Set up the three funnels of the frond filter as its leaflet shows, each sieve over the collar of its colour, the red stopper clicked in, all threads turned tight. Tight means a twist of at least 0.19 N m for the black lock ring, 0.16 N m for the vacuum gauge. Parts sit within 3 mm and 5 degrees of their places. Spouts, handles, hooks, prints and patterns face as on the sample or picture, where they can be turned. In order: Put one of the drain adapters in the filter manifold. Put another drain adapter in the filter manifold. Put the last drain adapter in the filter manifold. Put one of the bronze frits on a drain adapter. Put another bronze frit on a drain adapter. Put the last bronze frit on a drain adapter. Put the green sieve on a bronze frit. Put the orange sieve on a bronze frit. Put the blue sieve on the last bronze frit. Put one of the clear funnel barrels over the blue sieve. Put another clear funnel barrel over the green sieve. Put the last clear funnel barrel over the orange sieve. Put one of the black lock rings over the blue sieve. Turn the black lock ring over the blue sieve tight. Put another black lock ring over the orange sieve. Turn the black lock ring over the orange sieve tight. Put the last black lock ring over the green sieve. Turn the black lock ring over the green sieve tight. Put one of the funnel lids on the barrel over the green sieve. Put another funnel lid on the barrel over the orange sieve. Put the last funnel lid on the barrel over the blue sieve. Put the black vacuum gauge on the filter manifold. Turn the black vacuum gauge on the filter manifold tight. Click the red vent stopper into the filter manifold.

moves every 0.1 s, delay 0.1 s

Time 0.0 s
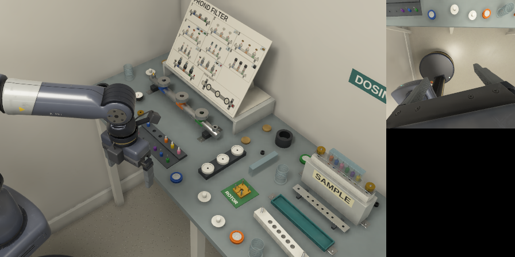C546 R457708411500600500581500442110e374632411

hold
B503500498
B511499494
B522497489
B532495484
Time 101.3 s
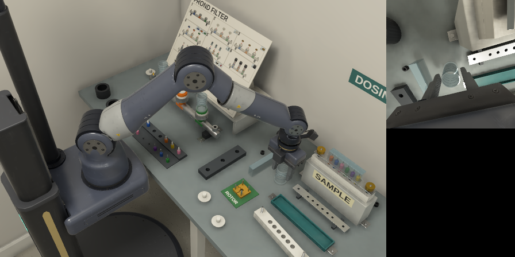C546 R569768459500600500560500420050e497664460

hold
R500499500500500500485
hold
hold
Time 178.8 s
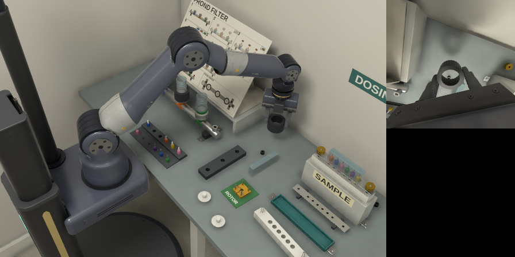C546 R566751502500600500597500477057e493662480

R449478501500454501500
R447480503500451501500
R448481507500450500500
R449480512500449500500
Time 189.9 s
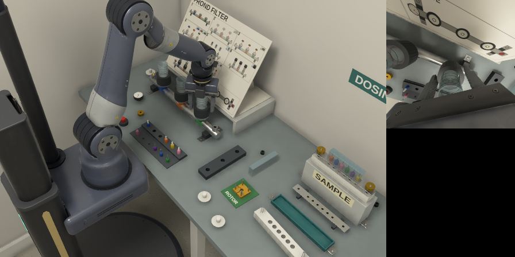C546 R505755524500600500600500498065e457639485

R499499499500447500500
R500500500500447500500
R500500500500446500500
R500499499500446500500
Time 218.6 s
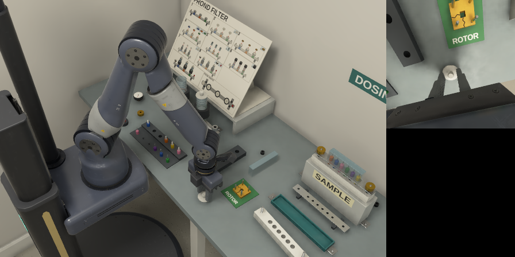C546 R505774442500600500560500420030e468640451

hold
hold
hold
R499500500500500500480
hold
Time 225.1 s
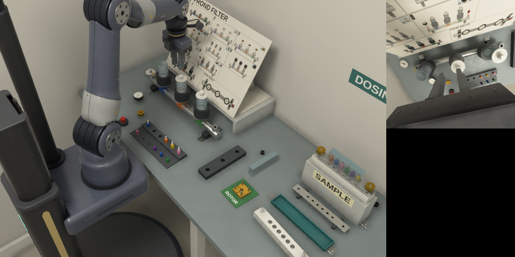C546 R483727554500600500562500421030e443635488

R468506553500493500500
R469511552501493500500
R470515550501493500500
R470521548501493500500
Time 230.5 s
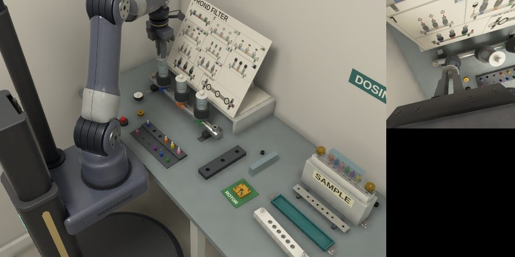C546 R469731573500600500561500421013e441640499

hold
hold
hold
R499506499
R498512499
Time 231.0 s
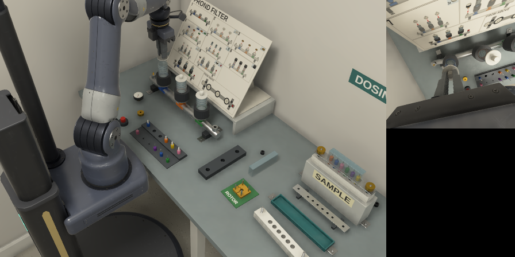C546 R469730572500600500560500420013e441639499

R499514498
R500512498
R500508499
R500504499
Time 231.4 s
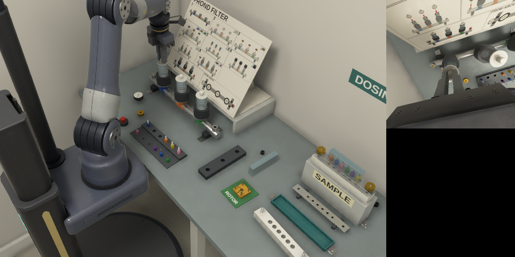C546 R469736571500600500560500420013e442640500

hold
hold
R500500499500500500539
hold
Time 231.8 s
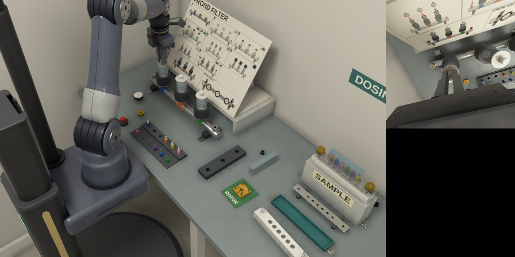C546 R469737571500600500560500420013e442640501

hold
hold
hold
hold
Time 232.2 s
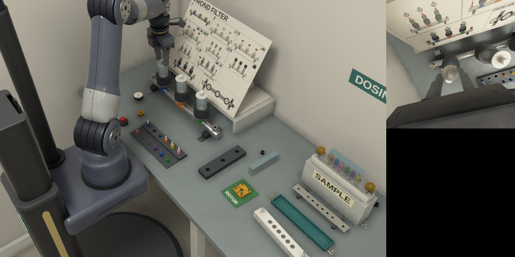C546 R469737571500600500560500420049e442640501

hold
hold
R500496499
R500489499
R495486497500496500500
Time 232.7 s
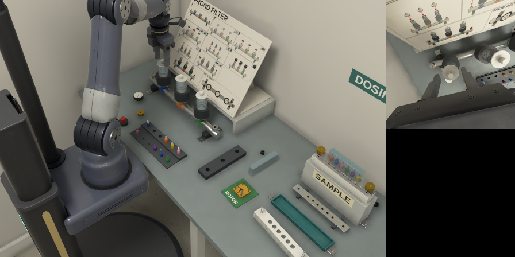C546 R469736571500600500560500420052e442640501

R487489495500487500500
R476499492500477500500
R466510489500468500500
R461521487500461500500
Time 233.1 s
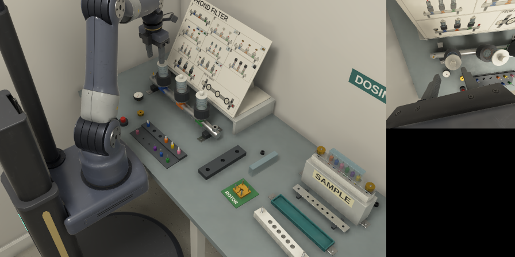C546 R459735569500600500582500443052e437638497

R463529487500456500500
R469536489500453501500
R478543492499452501500
R486544495500454500500
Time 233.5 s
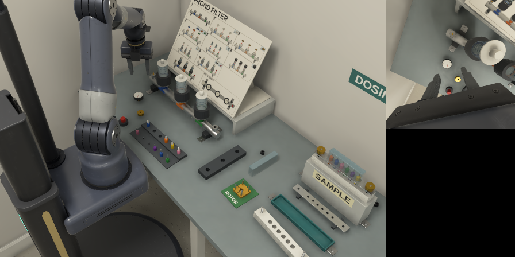C546 R446748565500600500600500500052e434638498

R492540497500457500500
R497530497500463500500
R500519498500470501500
R500510499500480501500
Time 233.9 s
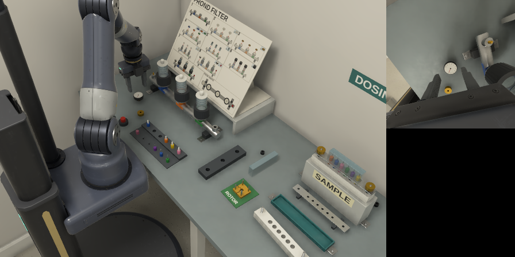C546 R443764564500600500582500557052e434643507

R500503500500492500500
R500500499
hold
hold
R501505499
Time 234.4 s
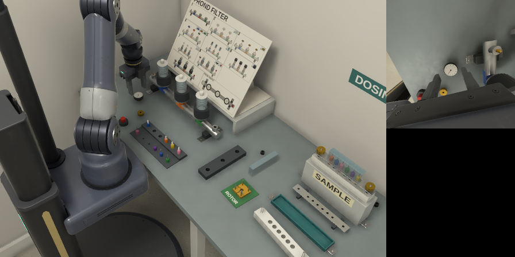C546 R443765564500600500575500567052e434644509

R501511499
R501515499
R500514499
R500510499
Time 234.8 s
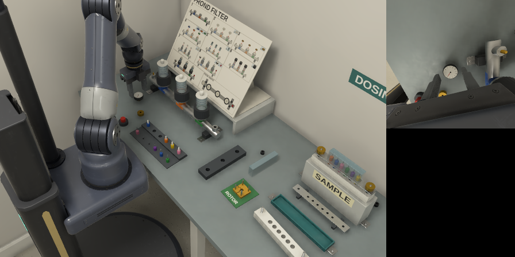C546 R443770564500600500575500566052e435646512

R500506499
hold
hold
hold
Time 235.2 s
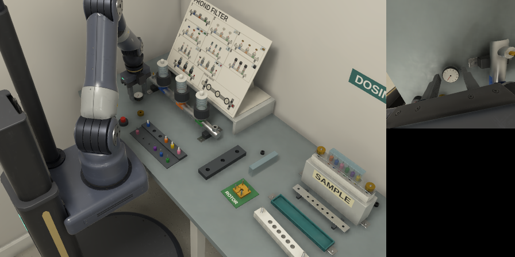C546 R443773564500600500575500566052e435647514

R500499499500500500476
hold
hold
hold
hold
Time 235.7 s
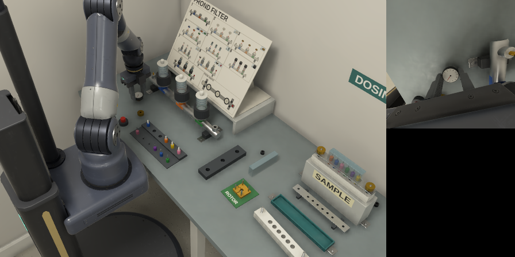C546 R443773564500600499575500566038e435647514

hold
R501496499
R501489499
R503478503
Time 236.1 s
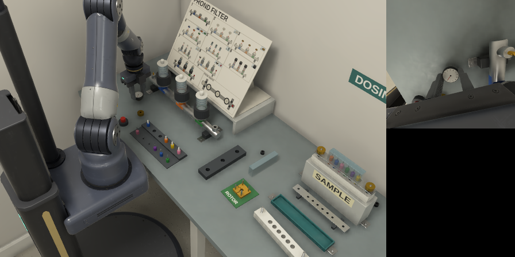C546 R443771564500600499575500566038e435646512

R506465509
R512460519
R520462530500501500500
R525468537
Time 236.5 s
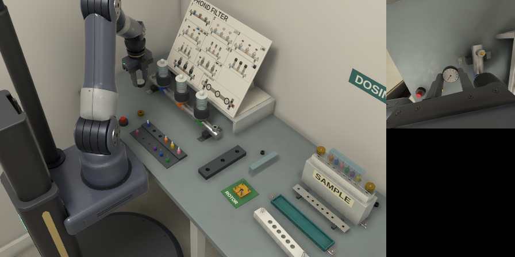C546 R448756572500600500575500566038e436644508

R525475538500501500500
R520485531
R513497520501501499500
R507503509
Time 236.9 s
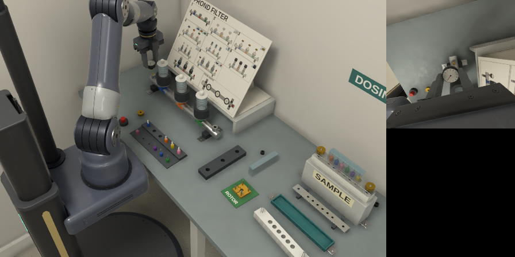C546 R457749585500600499576501565038e439647513

hold
hold
hold
R499502499
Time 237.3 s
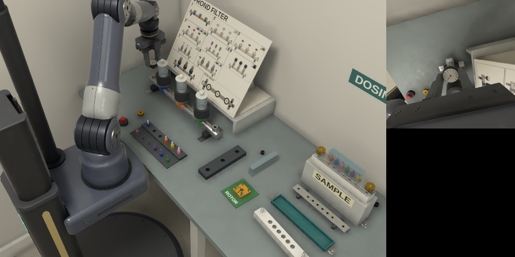C546 R458750586501600500576500565038e440649515

R498506499
R498509499
R499509499
R500508499
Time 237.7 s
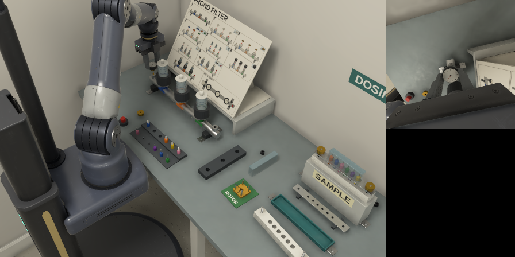C546 R457753587501600500576500565038e440650517

R500506499
R500503499
hold
hold
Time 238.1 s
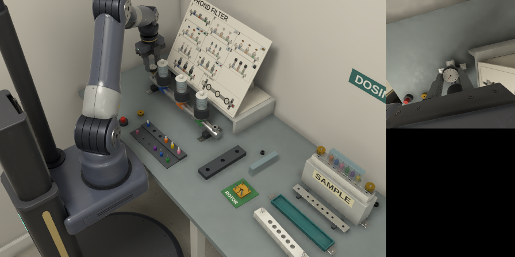C546 R457755587501600500576500565038e440651518

hold
R501501499
R501502499
R501503499
R500503499
R500503499
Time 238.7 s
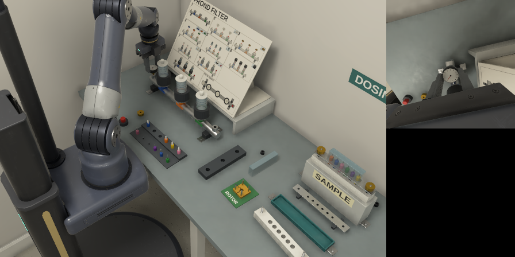C546 R458756587501600500576500565038e440651518

R500503499
hold
hold
hold
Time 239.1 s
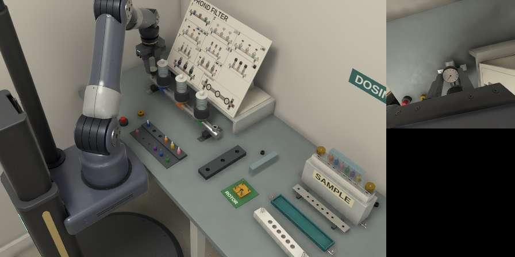C546 R458758587501600500576500565038e441652519

R499500499
R499500499500501500500
R499501499500510500500
R499501499501521500500
R499501499501535500500
R499501499501548500500
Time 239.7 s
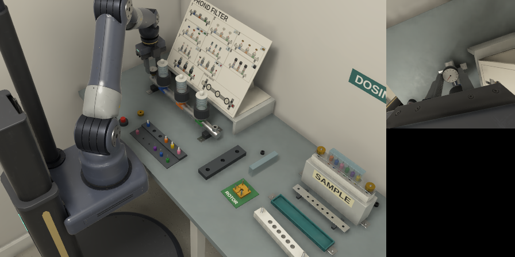C546 R458758587500600500585500553038e441652519

R499501499501554500500
R499501499501554500500
R499501499500554500500
R499501499500555500500
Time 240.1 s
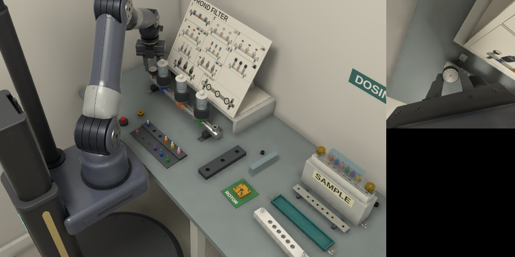C546 R458758587500600500596500471038e441652519

R499501499500554499500
R499501499500555499500
R499501499500555500500
R499501499500554500500
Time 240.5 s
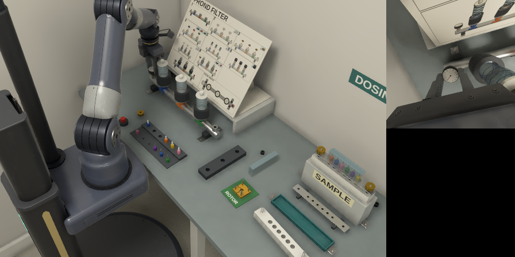C546 R458758587500600500553500415038e441652519

R499501499500555500500
R499501499501555500500
R500501499501555500500
R500501499501556500500
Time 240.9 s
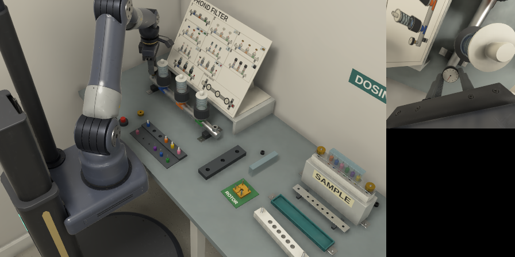C546 R458758587500600500476500403038e441652519

R500501499501555500500
R500501499501554499500
R500501499500555499500
R499501499500552499500
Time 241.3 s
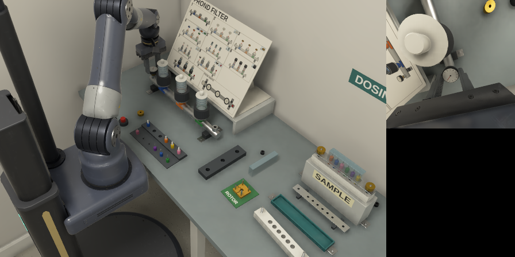C546 R458758587500600500408500460038e441652519

R499501498501532499500
hold
R499501498500502500500
hold
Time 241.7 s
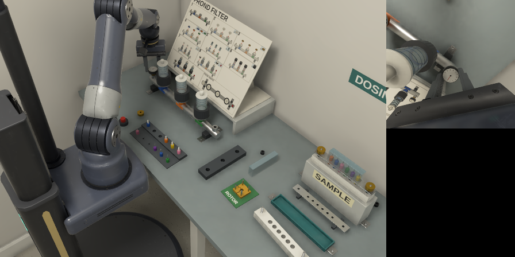C546 R458758587500600500400500497038e441652519

hold
R500499499500500500500
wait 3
R500499499500494500510
R499500498500486500500
R499500498500470500500
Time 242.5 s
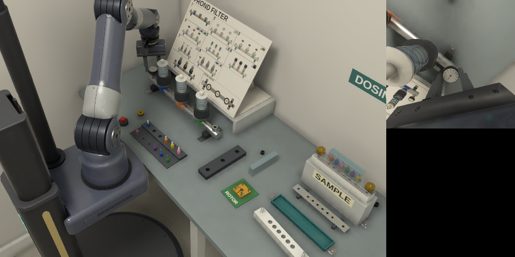C546 R458758587500600500400500491038e441652519

R499500498499455500500
R499500498499448500500
R500499499500447500500
R501499499500445500500
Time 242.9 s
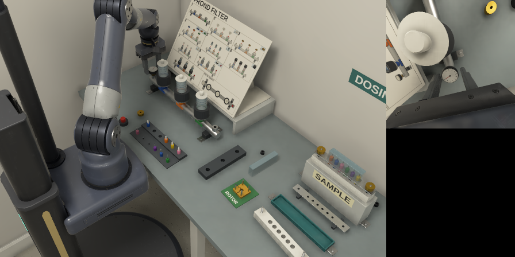C546 R457758587500600500427500432048e441652519

R501499499500446500500
R500499499500447500500
R500499499500446500500
R500499499499446500500
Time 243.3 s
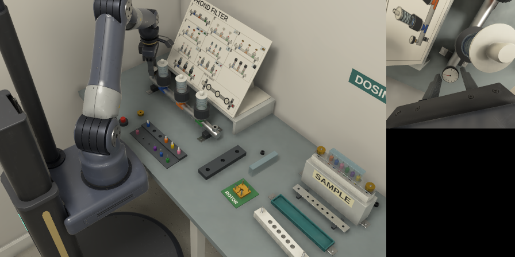C546 R457758587501600500500500400048e441652519

R500499499499447500500
R500500499500447501500
R500500499500446501500
R500499499500447500500
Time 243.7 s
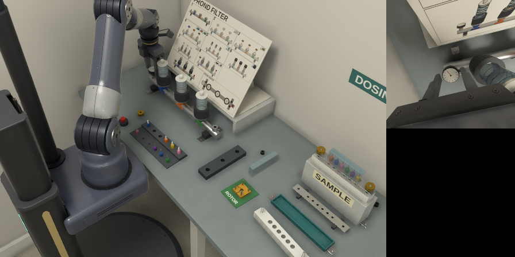C546 R457758587500600500579500438048e441652519

R500499499500447500500
R500499499499447500500
R500499499499447500500
R500499499500446500500
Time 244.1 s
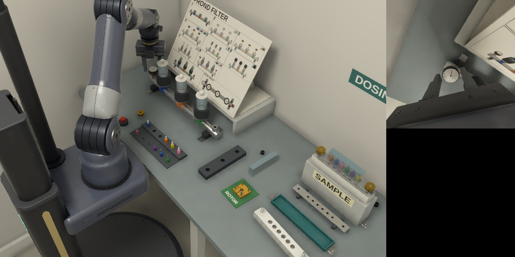C546 R457758587500600500599500513048e441652519

R500499498500446500500
R500500498500447500500
R500500499500447500500
R500499499500447500500
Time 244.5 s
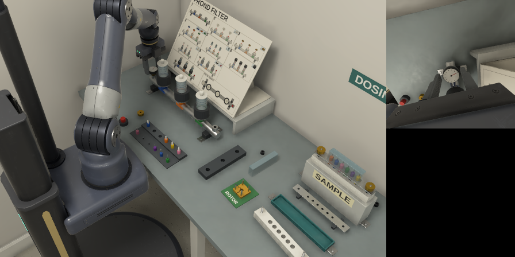C546 R457758586500600500566500575048e441652519

R500499499499447500500
R500499499499446500500
R500499499500446500500
R500499499500446501500
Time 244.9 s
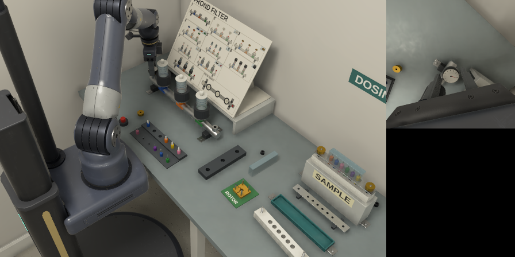C546 R457758587501600500482500598048e441652519

R500499499500447501500
R500500499500447500500
R500499499500450500500
R500499499500468500500
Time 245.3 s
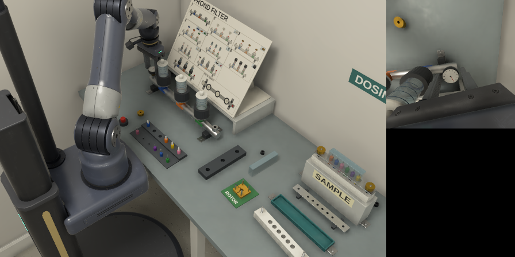C546 R457758587500600500418500557048e441652519

hold
hold
hold
R500499499500503500480
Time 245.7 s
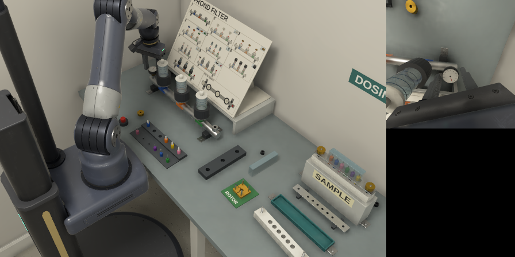C546 R457758587500600500413500549048e441652519

R500499499500509500500
R500499499500527500500
R500500499500544500500
R500500499501552500500
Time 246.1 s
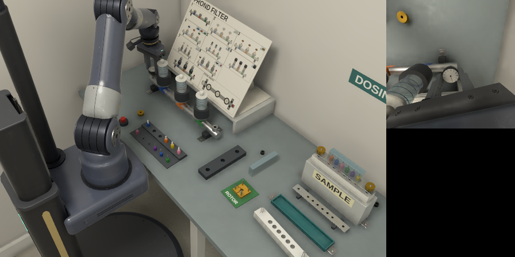C546 R458758587500600500430500571038e441652519

R500500499501554500500
R500500499500555500500
R500500499500554500500
R500500499501554499500
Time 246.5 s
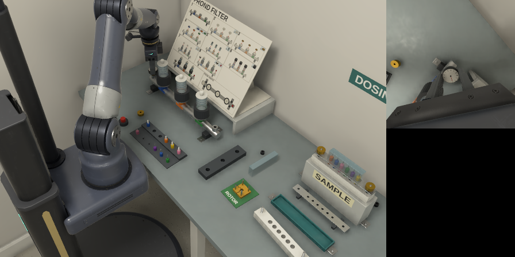C546 R457758587500600500513500599038e441652519

R500500499501554499500
R500500499501554500500
R500500498501554500500
R500500498501553499500
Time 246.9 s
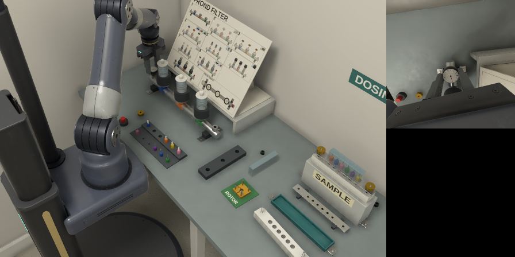C546 R458758587500600500575500566038e441652519

R500500498501554499500
R500500498501554499500
R500500498500555499500
R499500498500554499500
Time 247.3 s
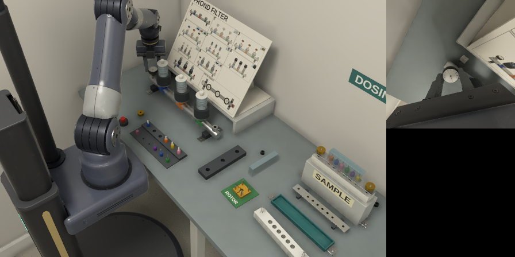C546 R458758587500600500598500481038e441652519

R499500498500554499500
R499500498500554499500
R499500498500554499500
R499500498500555500500
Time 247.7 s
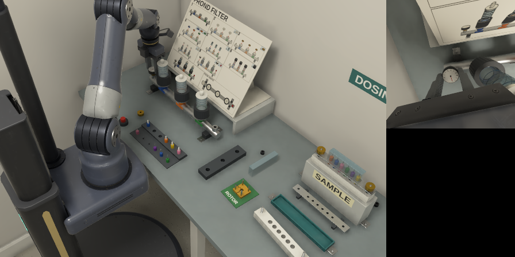C546 R458758587500600500561500421038e441652519

R499500498500554500500
R499500499500554500500
R499500499500555500500
R499500499500555500500
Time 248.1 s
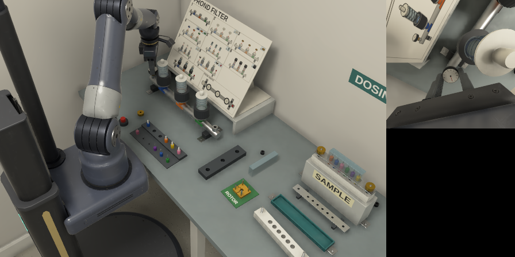C546 R458758587500600500475500403038e441652519

R499500499500553500500
R499500499500553500500
R499500499501555500500
R499500499501554500500
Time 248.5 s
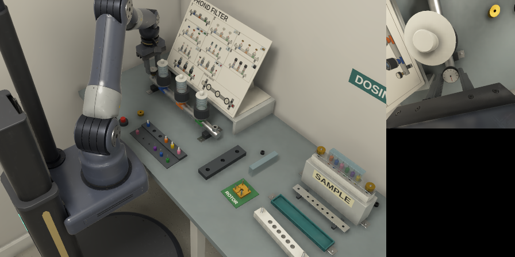C546 R458758587500600500413500451038e441652519

R499500499500551500500
R499500499500531499500
R499500499500511499500
hold
